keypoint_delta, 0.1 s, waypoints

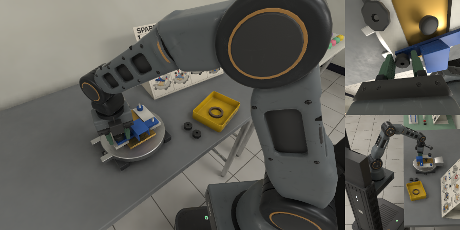R -156 430 336, -1 100 0, 90 1 44, 39. Base. Camera 529, 1 71 70, 100 -2 0

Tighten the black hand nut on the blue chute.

R500500500537501515463501486 B500500500
